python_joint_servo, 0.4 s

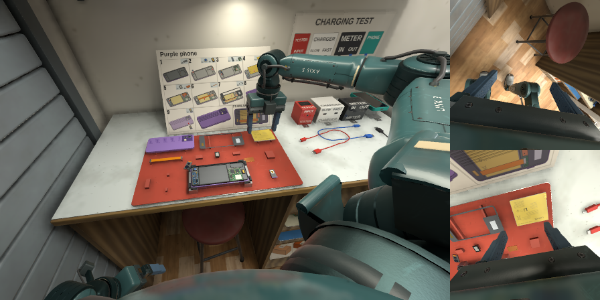R joints 113 74 -117 92 -83 86 -136, 436 -459 930, -2 1 -100, -47 -88 0, 76. L joints 6 24 -42 113 -147 80 -130, 325 54 689, 10 -38 -92, 4 -92 38, 110. Torso joints 356. Base. Head -37 42. Camera 97 -50 1291, 60 -45 -67, -60 -80 0
right.servo_j([1.979, 1.300, -2.049, 1.604, -1.455, 1.498, -2.379])
right.gripper.move(0.076)
left.servo_j([0.100, 0.423, -0.724, 1.975, -2.566, 1.394, -2.267])
left.gripper.move(0.110)
torso.move(0.356)
base.move(0.000, 0.000, 0.000)
head.move(-0.639, 0.728)

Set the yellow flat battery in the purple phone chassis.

right.servo_j([1.973, 1.270, -2.110, 1.484, -1.437, 1.437, -2.471])
right.gripper.move(0.089)
head.move(-0.638, 0.728)
